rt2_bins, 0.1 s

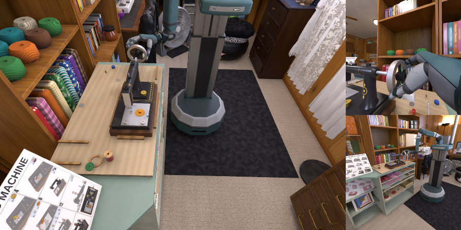R 479 -448 1070, 81 -35 -47, -1 -81 58, 92, tips 14 -5 125, 21 103 125, 4 102 125. Base. Camera 1379 -261 1606, -66 0 -75, -2 100 2

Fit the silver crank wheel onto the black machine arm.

0 130 128 129 128 127 129 50 128 128 128 128 128 128 128 128 128 128 128 128
